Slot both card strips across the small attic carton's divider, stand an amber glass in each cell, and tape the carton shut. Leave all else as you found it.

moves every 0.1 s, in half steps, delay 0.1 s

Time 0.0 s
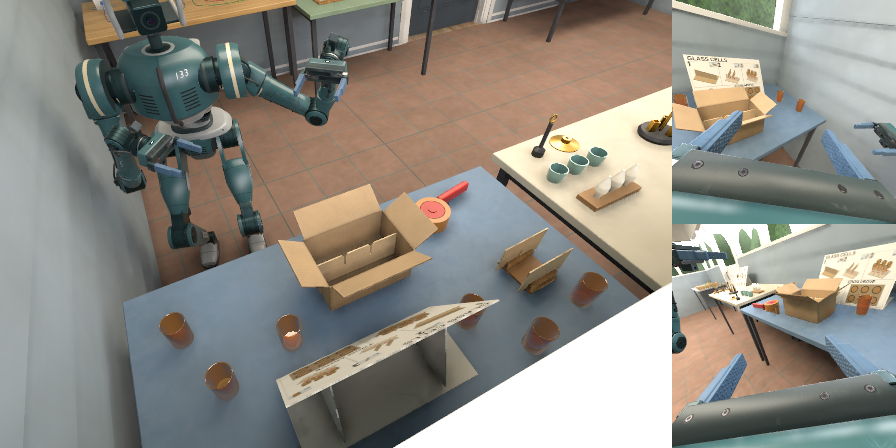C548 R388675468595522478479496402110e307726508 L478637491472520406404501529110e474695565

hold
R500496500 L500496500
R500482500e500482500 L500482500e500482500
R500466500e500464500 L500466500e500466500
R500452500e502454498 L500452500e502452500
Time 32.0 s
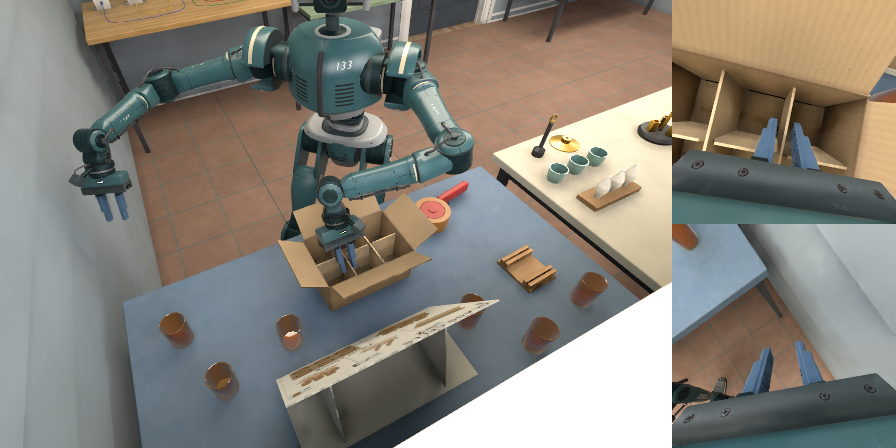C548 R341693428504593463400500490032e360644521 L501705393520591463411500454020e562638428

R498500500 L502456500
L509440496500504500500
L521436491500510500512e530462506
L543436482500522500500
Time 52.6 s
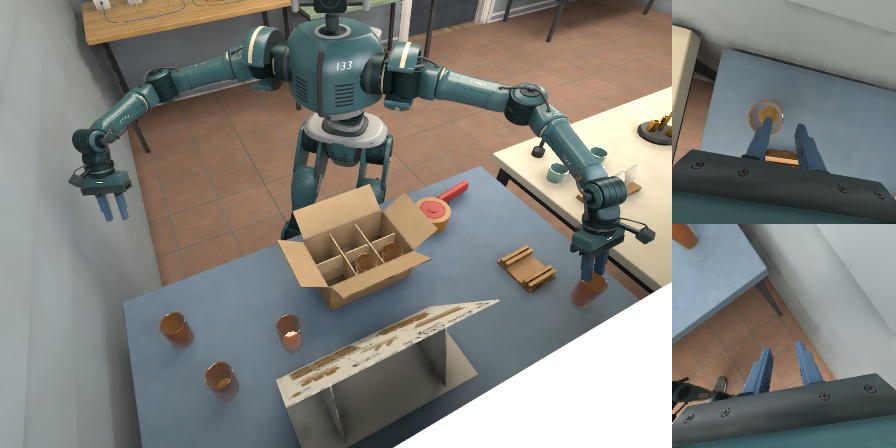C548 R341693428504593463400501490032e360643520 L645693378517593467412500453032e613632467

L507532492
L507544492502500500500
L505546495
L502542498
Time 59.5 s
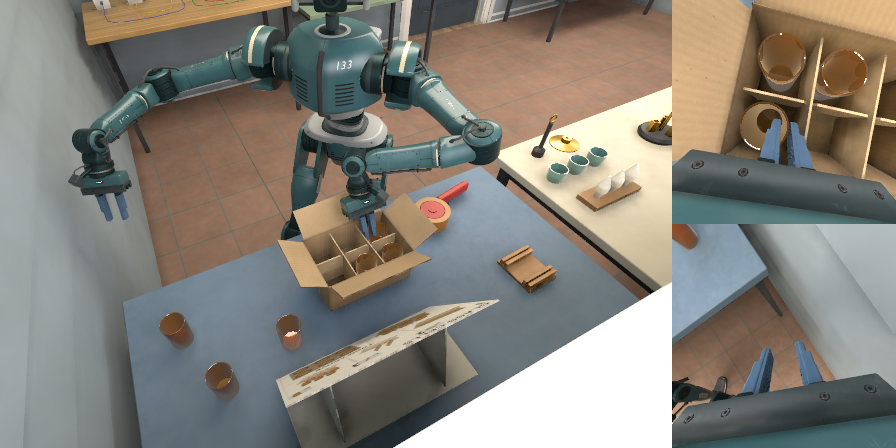C548 R340693428504593463400501490032e360643520 L516704419520593468411503455011e578636433

L500458500
L494440501500502500500
L486434501500506500500
R500500500 L461436500498518500500
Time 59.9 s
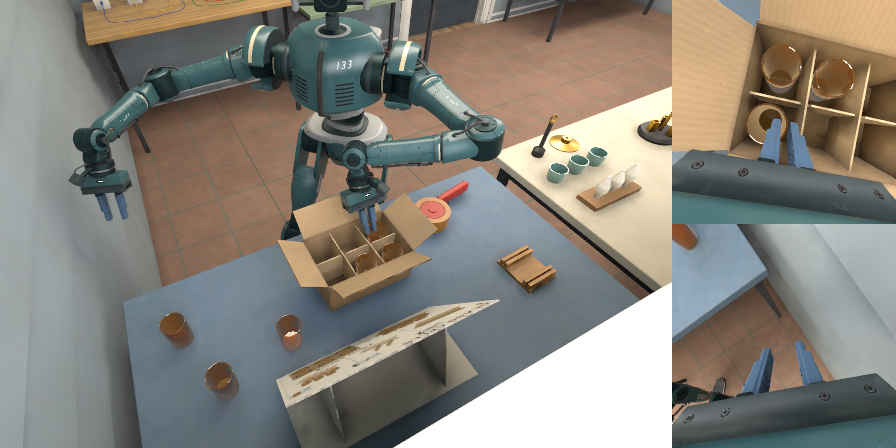C548 R340693428503593463400500490032e360643521 L516696419520593468411503455011e579633434

L434440500498530500540e455468481
L420442501498538500540e444466479
L418444501498538500540e447464483
L416446502498538502540
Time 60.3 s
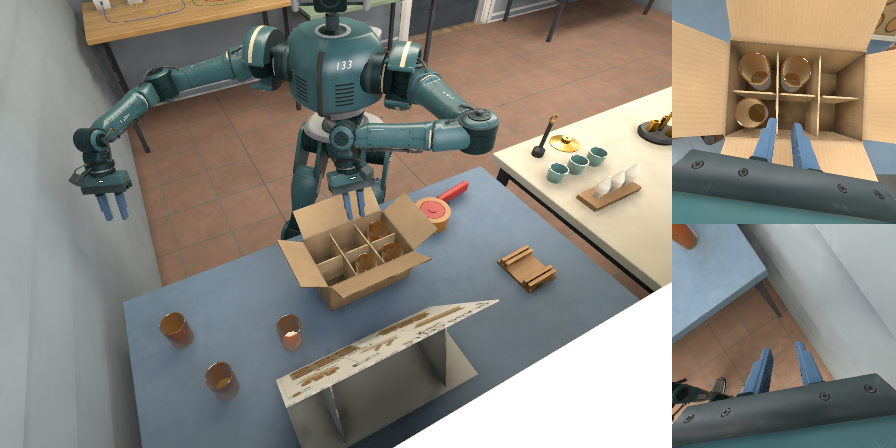C548 R340693428503593463400500490032e360643521 L504683420513592464404503473026e571626430

L415448502498538502540
L413452503497538503540
L413460503497538503540
L409464503498538502540
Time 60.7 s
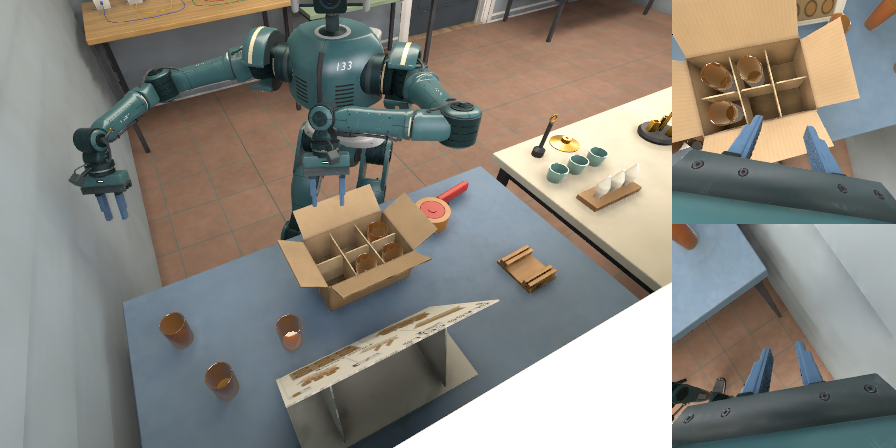C548 R340693428503593463400500490032e360643521 L486672420501592460400501501062e559621428

L407466504498538500539
L407470504496536501500
L413476505497534503500
L435486504498528502500
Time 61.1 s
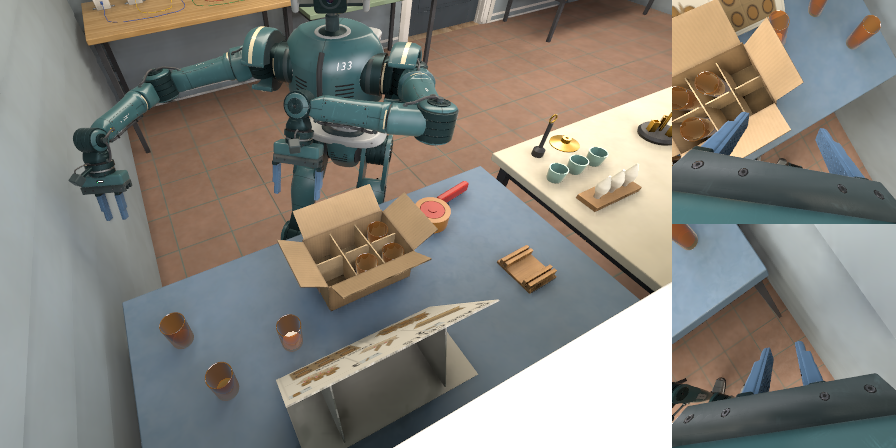C548 R340693428503593463400500490032e360643521 L467665421489591460404501528098e545618427

L460496503500520502500
L482502500500510502500
hold
hold
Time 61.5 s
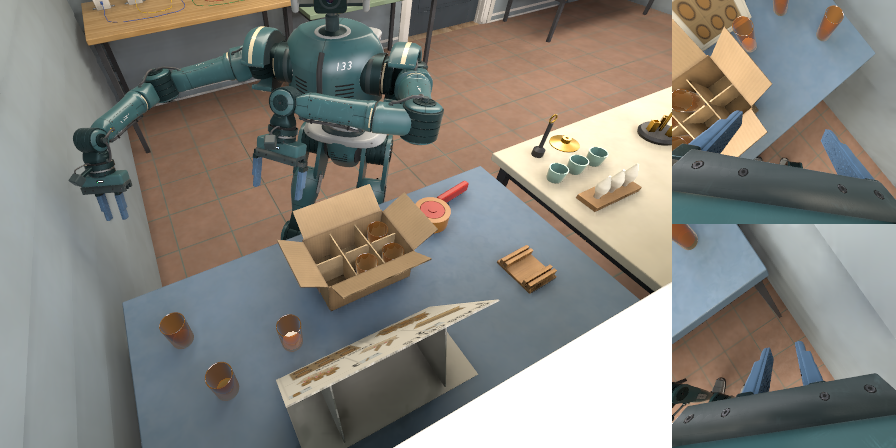C548 R340693428503593463400500490032e360643521 L457663421482591462409500542110e539618427

hold
L500500500
hold
B500499505
B500498515
R500500500 B500496526
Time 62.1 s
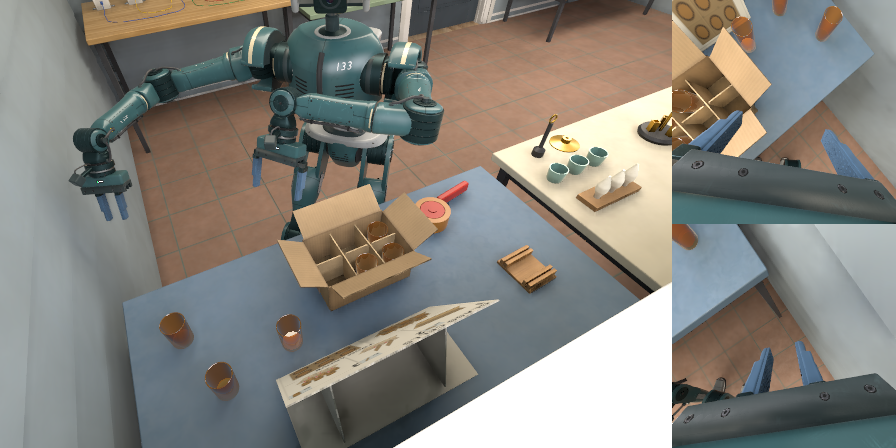C548 R341693428503593463401500490032e360643521 L457663421482591462409500542110e540618427

B501494536
B501492545
B501490554
B501489562
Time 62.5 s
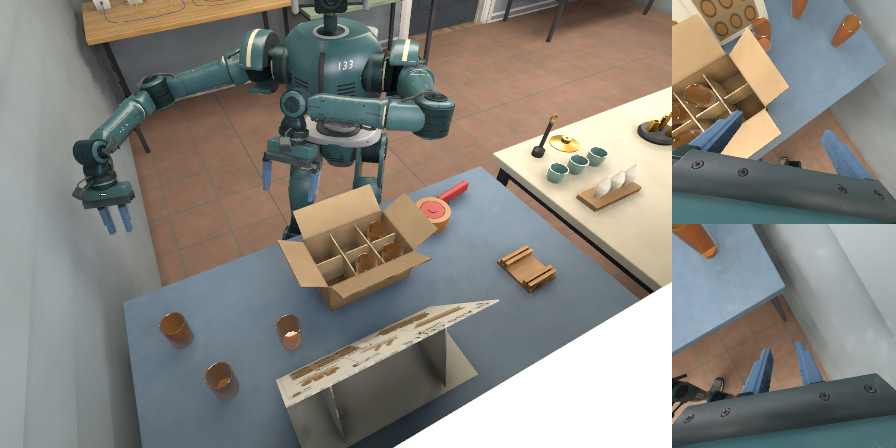C548 R350693413507593463402500480032e360643508 L466663418486591460405500533110e548618433

B501489569
B502488574
B502487578
B502486580
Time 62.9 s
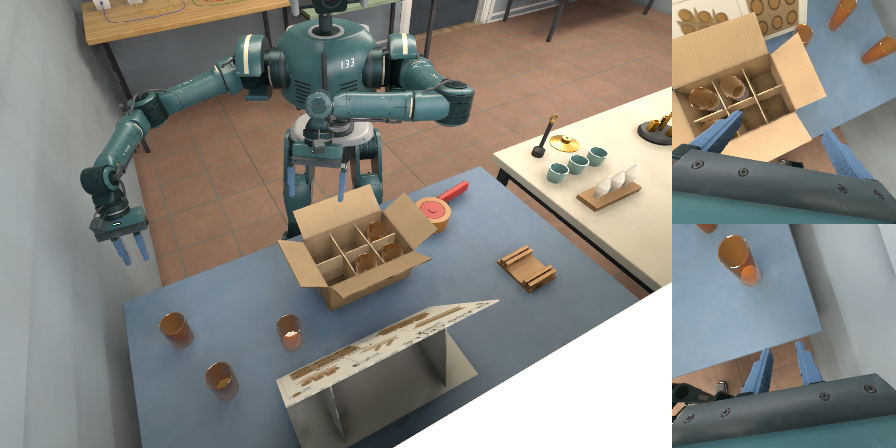C548 R371693388514593465408500461032e362643482 L484663416494591458401500513110e562618446

B501486581
B502486581
B502487580
B502488577
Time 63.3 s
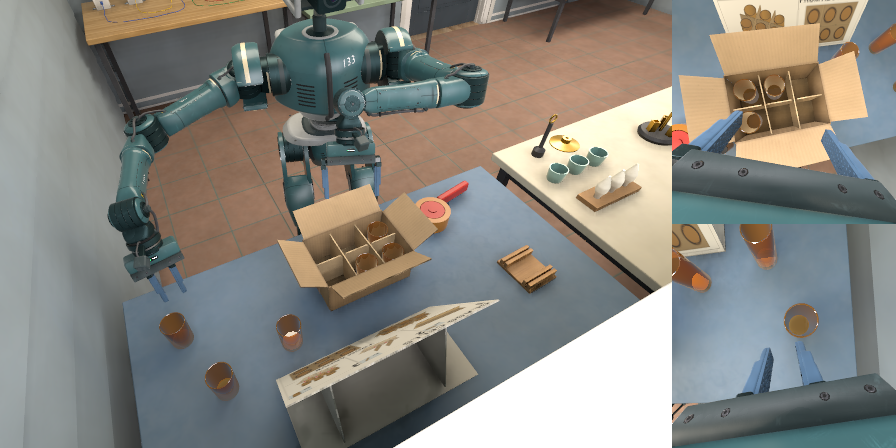C548 R403693364522593470420500440032e372643453 L506663418504591458401500489110e574618466

B501488572
B501489565
B501490558
B501491550
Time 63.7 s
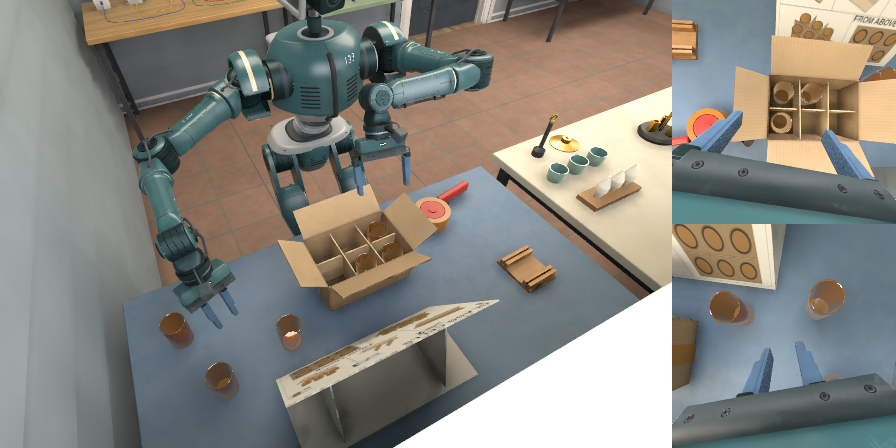C548 R436693349528593475434500424032e387643430 L525663424513591460405500468110e581618485

B501493542
B500495532
B500497521
B500498510
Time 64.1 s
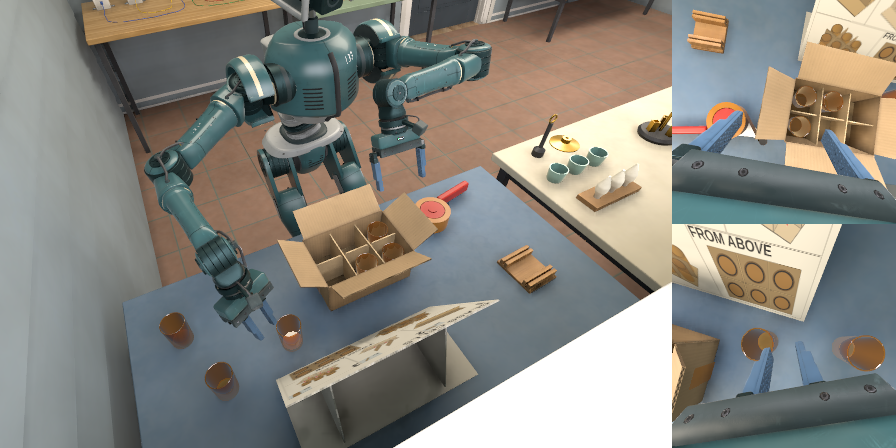C548 R457693344531593479445500417032e398643418 L536663429518591462410500456110e584618497

hold
hold
hold
hold
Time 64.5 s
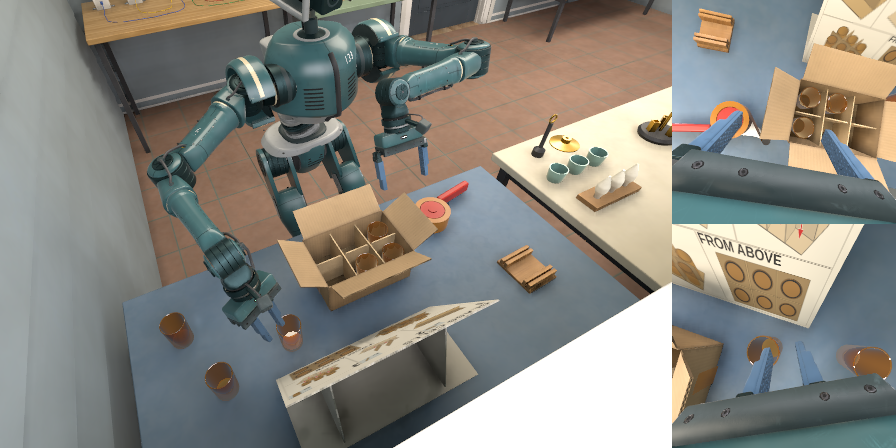C548 R460693343531593480446500416032e399643416 L537663430519591462411500455110e584618499

hold
R510512508500500500489 L504510501
R520526516 L507522505
R517542515 L509542504
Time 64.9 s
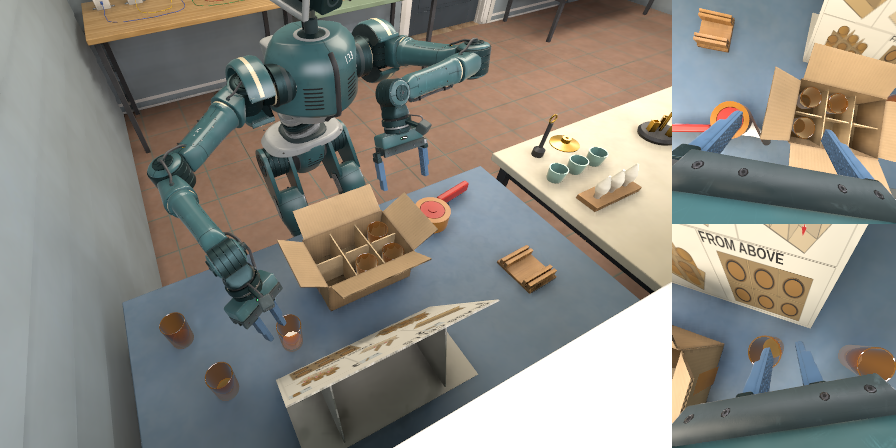C548 R461694344531593479446500416028e399644416 L538665430519591462411500455110e584618499

R508550507502500500500 L509552502
R500550502 L507550503
R500542500500500500479 L505536503
R500526500 L500520502
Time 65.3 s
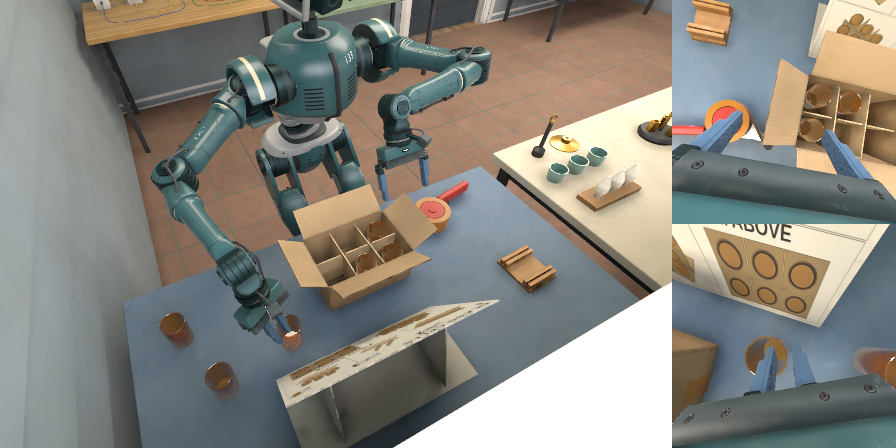C548 R463704346531593480446500416017e400647417 L539674431519591462411500455110e586623500

R500512500
hold
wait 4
R500502500
R500480500500498500500
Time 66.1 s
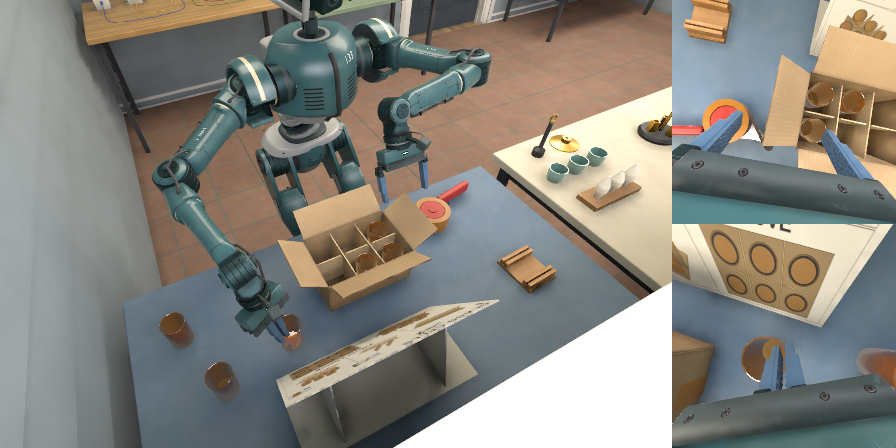C548 R463706346532593480446500416006e400648417 L539676431519591462411500455110e586624500

R500454500500496500500
R500418500500494500500
R500398502502490500500
R500388502502486500500
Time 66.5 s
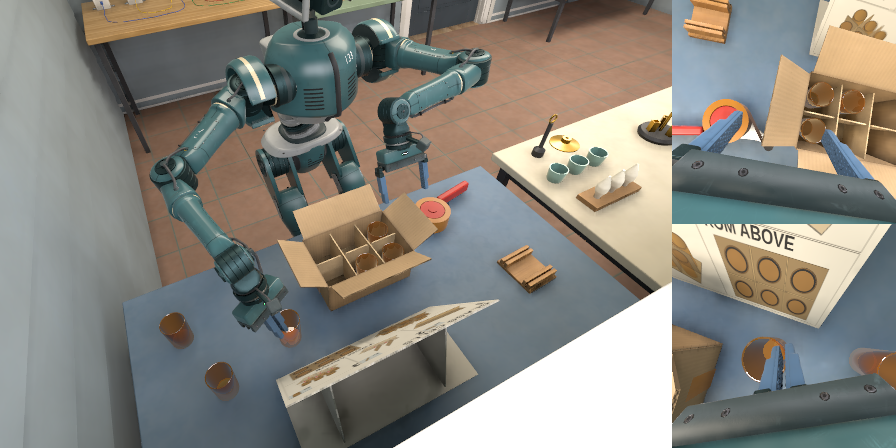C548 R463697346532593481448500414006e399645416 L539676431519591462411500455110e586624500

R500388502500484500500
R503388505500484500500
R507394513502486500500
R525420540502484500500
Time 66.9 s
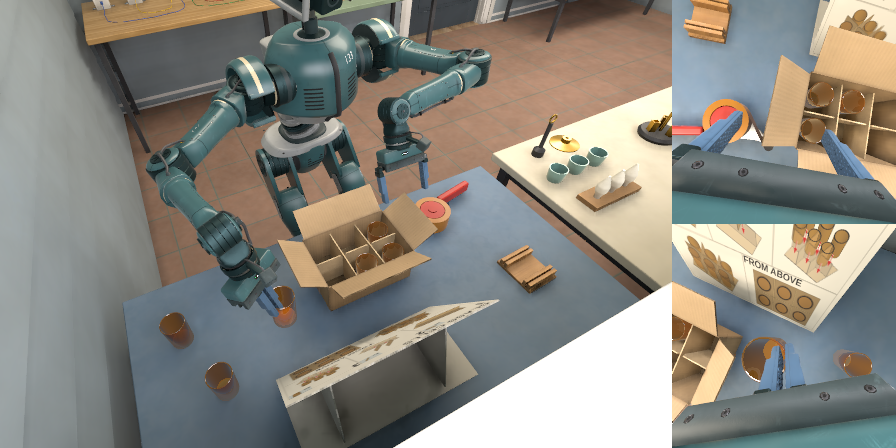C548 R463674346534593485458501409006e401638415 L539676431519591462411500455110e586624500

R544450570502484500500
R556478588502484500500
R560494596502486500500
R560506598502486500500
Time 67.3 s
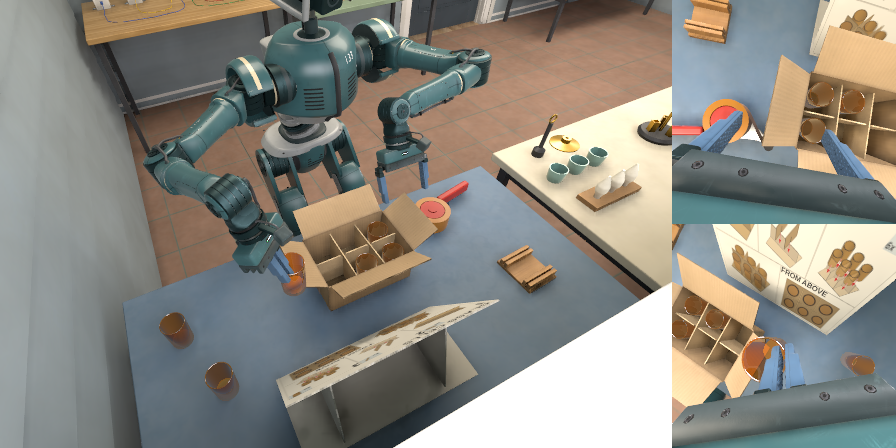C548 R471661359536593490468501405005e401635415 L539676431519591462411500455110e586624500

R560512598502486500500e493504504
R560520596502484500500e502506500
R559528594502484500500e509506496
R559536592502486500500
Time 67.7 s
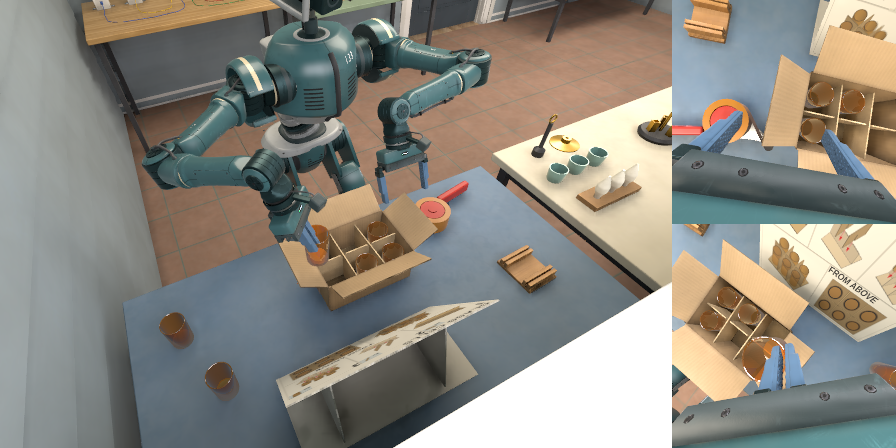C548 R484663379536593494479502402005e400636415 L539676431519591462411500455110e586624500

R556538590502486498500
R554538589502486498500
R551538583502488500500
R541532567502490500500
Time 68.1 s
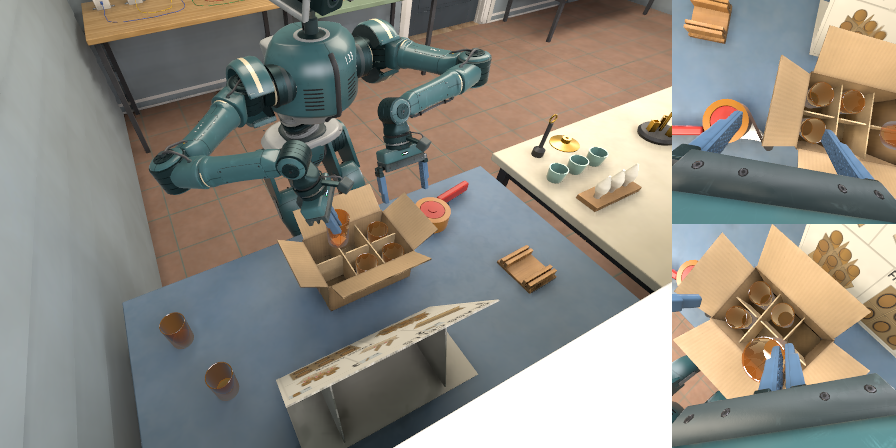C548 R496671398537593498489502401006e404639414 L539676431519591462411500455110e586625500

R529522547502492500500
R513510524 L500500500
hold
hold
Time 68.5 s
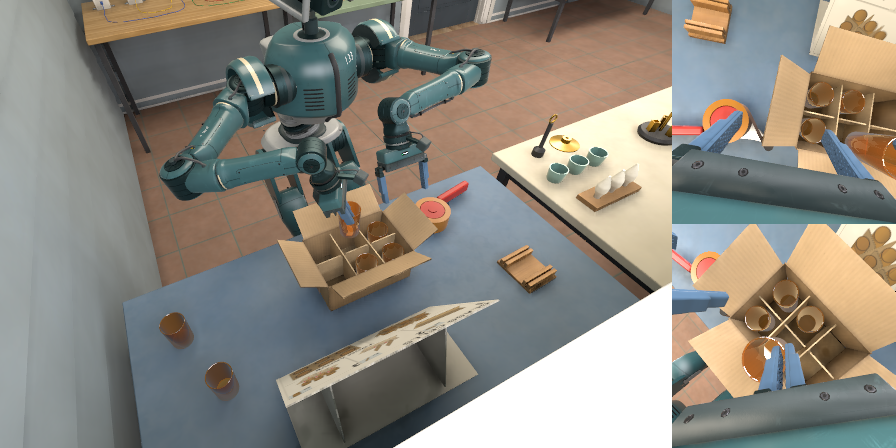C548 R502676409537593501494503400006e408642412 L539676431519591462411500455110e586625500

hold
R497516497
R495532497
R495544497502500500500
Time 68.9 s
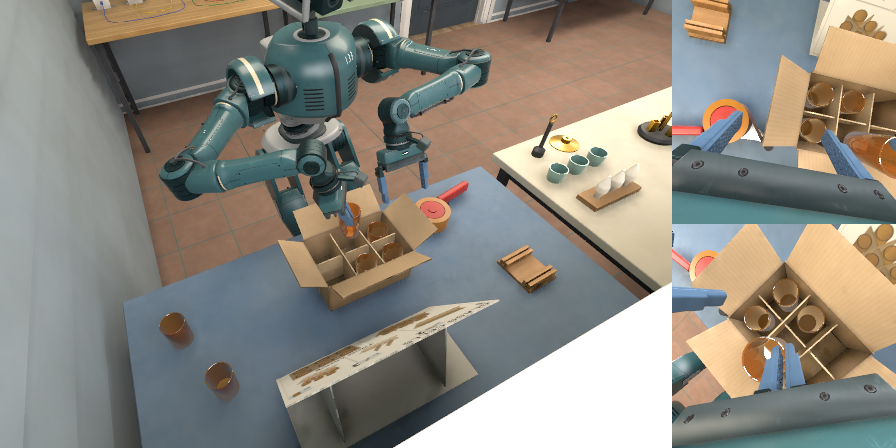C548 R502679409537593501494503400006e408642412 L539676431519591462411500455110e586625500

R498548498
R500560500
R500566500
R500560500
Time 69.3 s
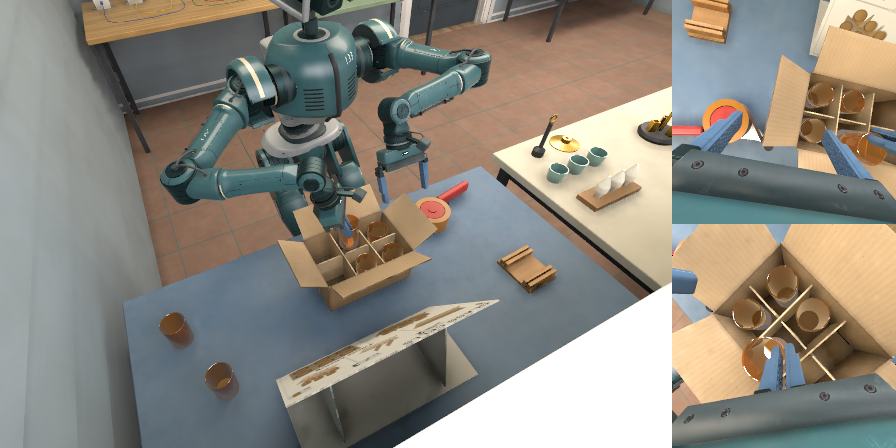C548 R502690409538593502495504400006e406646414 L539676431519591462411500455110e586625500

R500546500
R500536500
R498530500
R498526500
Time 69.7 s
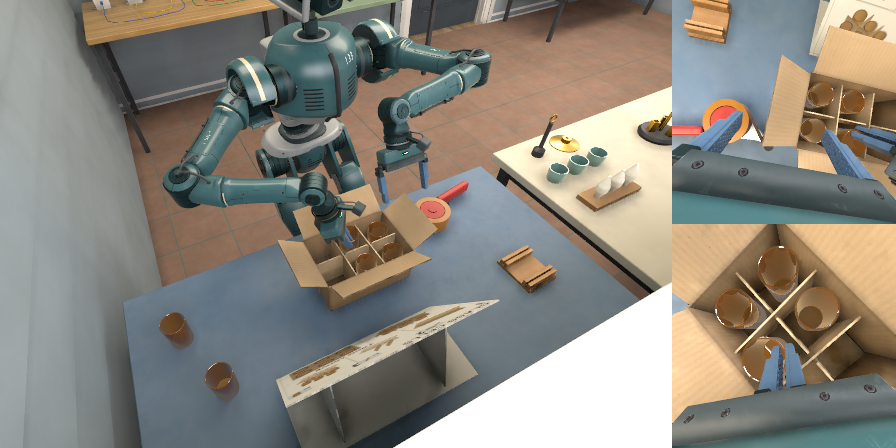C548 R502700408538593502495504400005e406650415 L539676431519591462411500455110e586625500

R500522500
R500514500
hold
hold
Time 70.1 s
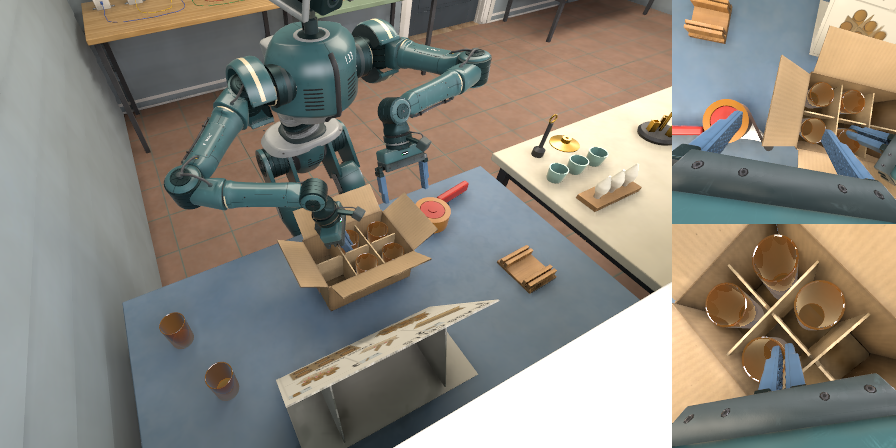C548 R502703408538593502495504400005e406652415 L539676431519591462411500455110e586625500

R500504502500500500510
R500504502500500500505
hold
hold
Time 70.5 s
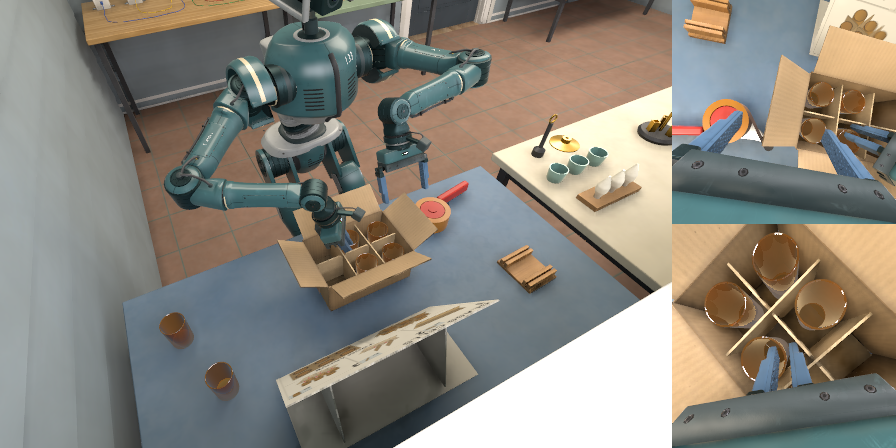C548 R502704409538593502495504400015e406652415 L539676431519591462411500455110e586625500

hold
hold
hold
hold
R500488500
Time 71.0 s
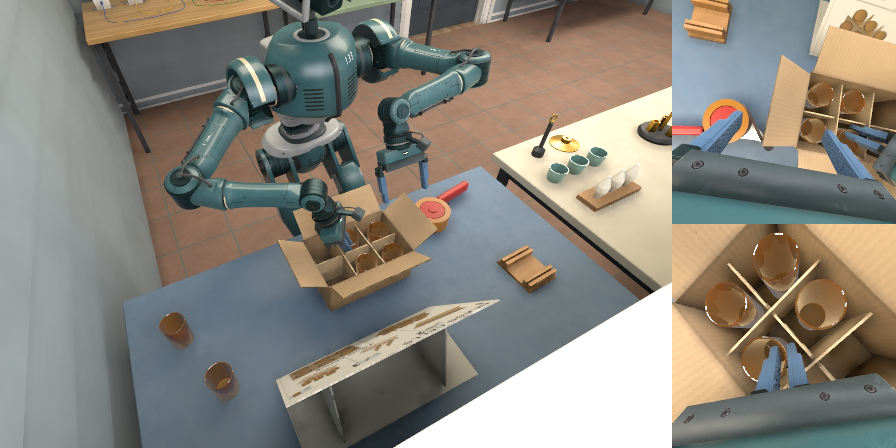C548 R502704409538593502495504400010e406652415 L539676431519591462411500455110e586625500

R500468500
R499450496500502500500
R497442488500504500500
R490448465500512500500
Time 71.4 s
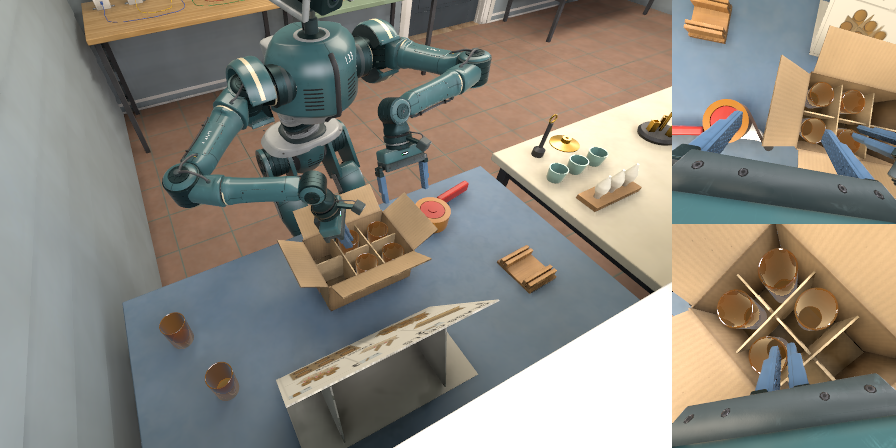C548 R502696408538593501494504400010e406650415 L539676431519591462411500455110e586625500

R483468430498524500500e492478500
R475484403498534500521e492480500
R471488394498536498500
R467490395498536498500
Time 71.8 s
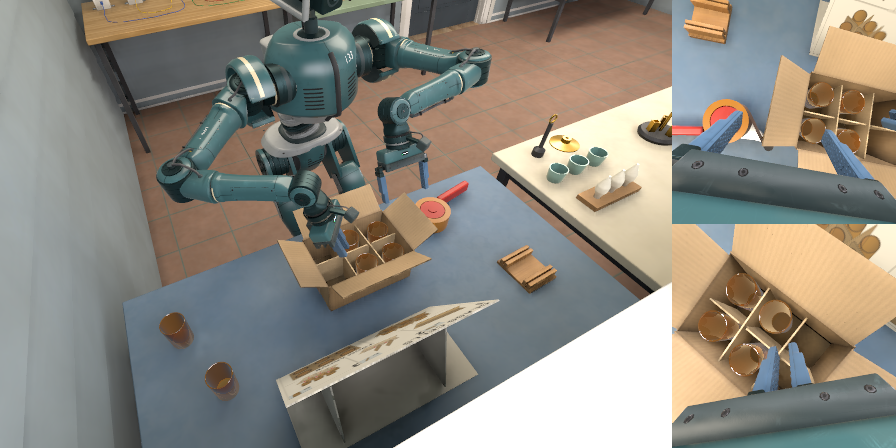C548 R497690393537593493475503403019e404645414 L539676431519591462411500455110e586624500

R463490395498538498500
R456494399498538500500
R448496401496538501500
R442496404496536499500
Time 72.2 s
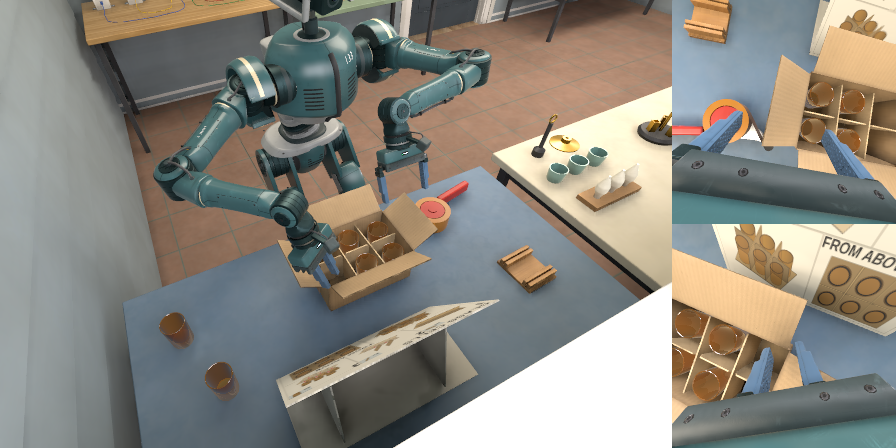C548 R489688371534592482450502413031e403644415 L539676431519591462411500455110e586625500

R437498407496536499500
R433500410498538498500
R430502413498538498500
R426504416496538501500
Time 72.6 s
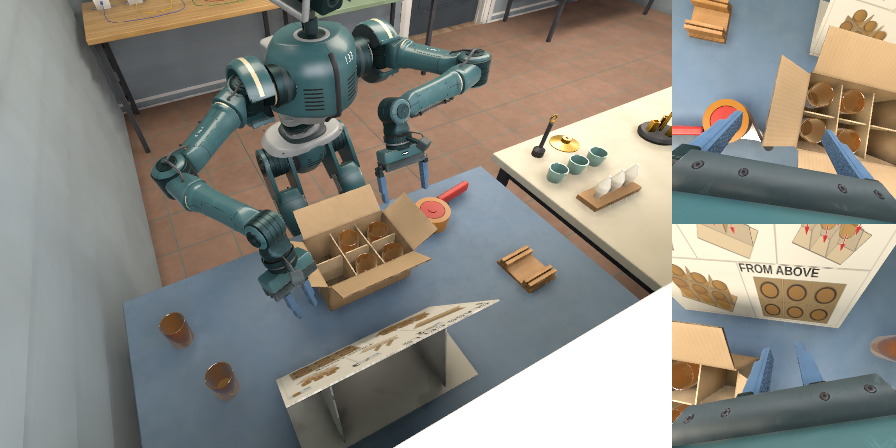C548 R475688351529592472428501430031e402644415 L539676431519591462411500455110e586625500

R421506421496538501500
R417508428496536499500
R412512433498536498500
R411514437498536500500
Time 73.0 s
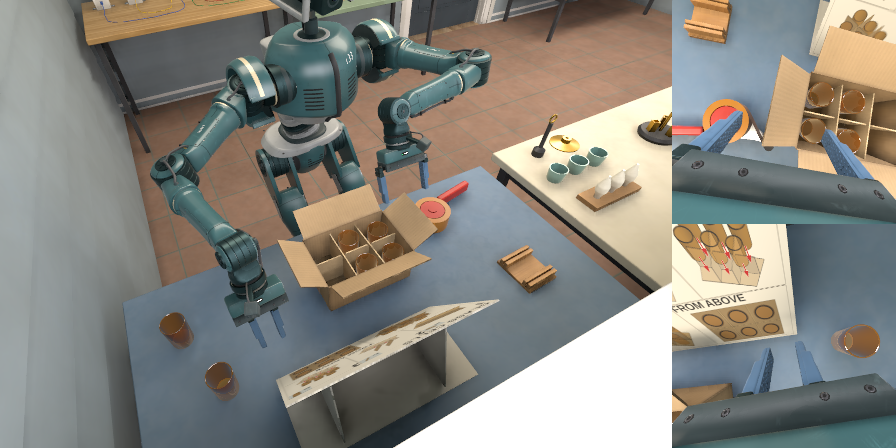C548 R458690335521591463412500452031e401643415 L539676431519591462411500455110e586625500

R414516443498536500500
R424514453498530500500
R441510466498522500500
R465504479498514500500
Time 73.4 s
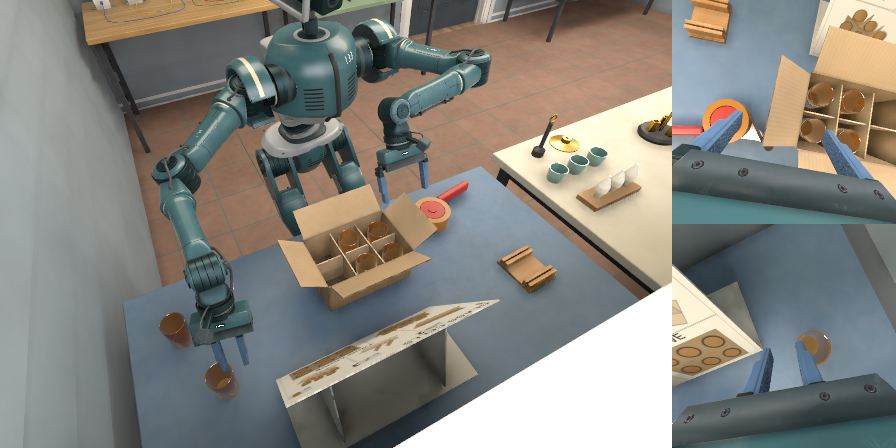C548 R440693324511591459403500474031e402644415 L539676431519591462411500455110e586625500

R486502491
R497500497498502500500
R500500500
hold
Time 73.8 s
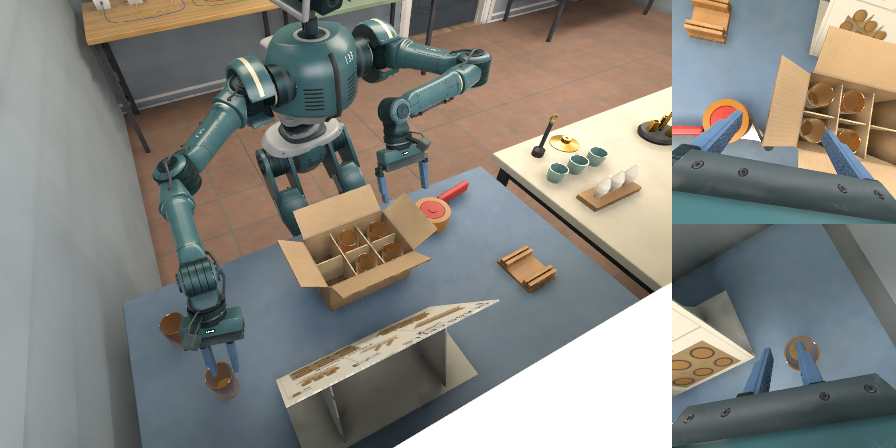C548 R437693322509590457402500478031e403644415 L539676431519591462411500455110e586625500

hold
R501516506500500500489
R500532510
R500542510
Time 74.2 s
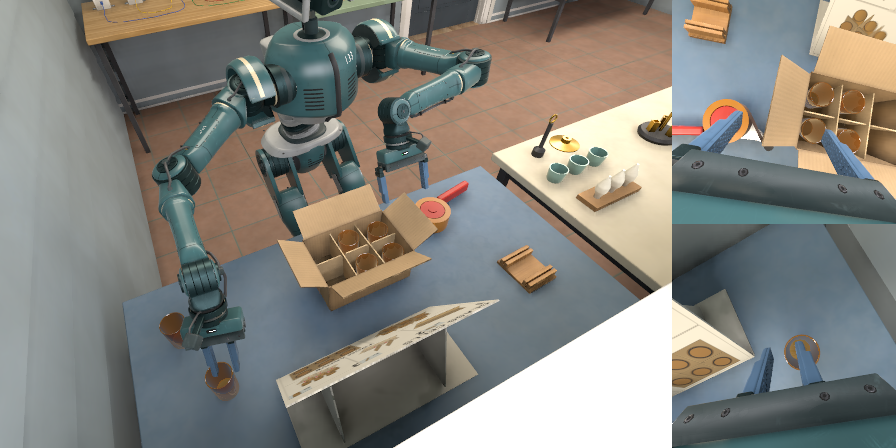C548 R437695323509590457402500478026e402644415 L539676431519591462411500455110e586625500

R499544506
R501542504
R500536502500500500479
R500522500
